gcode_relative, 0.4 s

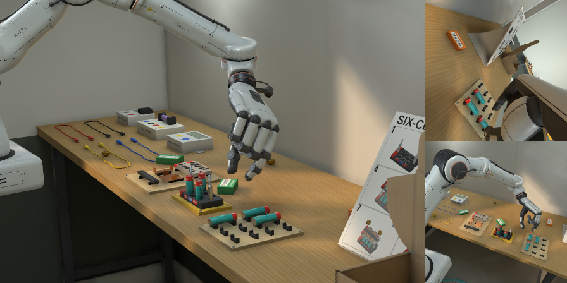R 533 -447 121, -44 -1 -90, 2 -100 0, 25, tips 21 34 176, 22 99 178, 9 61 105, -14 57 94, -30 55 84. Camera -331 -1728 567, 51 83 -24, 85 -53 -3

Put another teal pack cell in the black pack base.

G91 G1 X10.0 Y-65.1 Z-37.8 A0.5 B0.8 C-5.2 S24.6
